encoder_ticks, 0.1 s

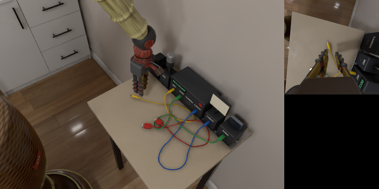R joints -30 40 31 78 6 32 -116, 562 320 75, -4 4 -100, 65 76 1, 26. Torso joints 330. Camera 541 -319 828, 2 63 -78, 100 -5 -1
1712,2502,2399,2935,2120,2411,733,26,330

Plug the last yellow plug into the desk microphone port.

1705,2517,2409,2929,2120,2405,597,26,330
